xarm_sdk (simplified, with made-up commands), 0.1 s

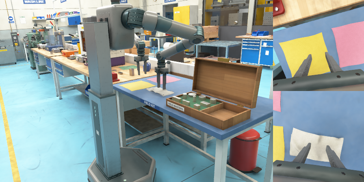R 376 -87 37, -3 -1 -100, -4 -100 1, 64. L 397 226 99, 2 2 -100, 99 -11 2, 56. Base. Camera -724 -1501 566, 50 82 -30, 85 -53 -5
right.set_servo_cartesian([376.2, -86.7, 37.2, 179.6, 1.5, -2.0])
right.set_gripper_position(423)
left.set_servo_cartesian([397.1, 226.3, 99.3, 178.7, -1.2, 83.5])
left.set_gripper_position(372)
base.move(0.0, 0.0, 0.0)

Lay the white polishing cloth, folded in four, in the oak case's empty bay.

right.set_servo_cartesian([396.1, -80.6, 54.4, 180.0, 5.5, 0.0])
right.set_gripper_position(369)
left.set_servo_cartesian([383.3, 205.5, 98.3, 177.0, -3.5, 73.5])
base.move(0.0, 0.2, 0.0)
